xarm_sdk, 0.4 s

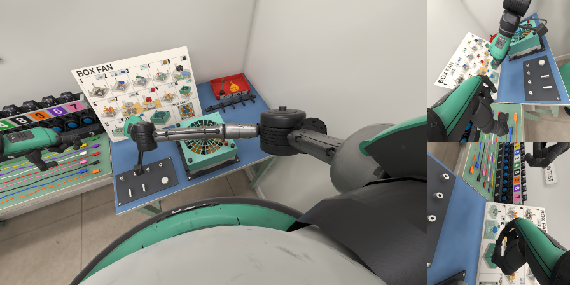R 476 134 917, 53 -28 -80, 48 88 1, 3, tips 18 34 105, 18 59 107, 6 45 62, -11 43 56, -22 42 51. L 388 347 987, -1 -1 -100, -59 81 0, 32, tips 15 -15 108, 15 -80 110, 7 -43 74, -10 -40 66, -22 -39 59. Base. Head -15 59. Camera 72 -17 1434, 49 -13 -86, -26 -97 0
right.set_servo_cartesian([476.4, 133.7, 917.3, 179.2, 36.7, 151.2])
right.set_gripper_position(23)
right.move_thumb(18.2, 34.3, 105.2)
right.move_index(18.3, 58.6, 107.1)
right.move_middle(6.4, 45.1, 62.4)
right.move_ring(-10.5, 43.3, 55.5)
right.move_little(-22.1, 42.0, 50.8)
left.set_servo_cartesian([388.5, 346.9, 986.9, -179.9, -0.5, -143.9])
left.set_gripper_position(284)
left.move_thumb(15.4, -14.5, 108.0)
left.move_index(15.4, -80.0, 109.5)
left.move_middle(6.6, -43.1, 74.1)
left.move_ring(-9.9, -40.2, 65.9)
left.move_little(-21.6, -39.3, 59.1)
base.move(0.0, 0.0, 0.0)
head.move(-15.0, 58.7)

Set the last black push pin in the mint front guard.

right.set_servo_cartesian([495.7, 68.7, 945.5, 179.2, 17.7, 147.4])
right.set_gripper_position(1)
right.move_thumb(19.3, 44.8, 100.1)
right.move_index(21.4, 46.0, 100.0)
right.move_ring(-10.8, 43.7, 55.3)
right.move_little(-21.6, 42.0, 50.8)
left.set_servo_cartesian([388.3, 346.8, 986.6, -179.9, -0.5, -143.9])
left.set_gripper_position(287)
left.move_thumb(15.4, -14.4, 108.0)
left.move_index(15.4, -79.9, 109.5)
left.move_middle(6.6, -43.1, 73.9)
left.move_ring(-9.9, -40.3, 65.7)
left.move_little(-21.4, -39.4, 58.8)
base.move(-0.2, 0.1, 0.0)
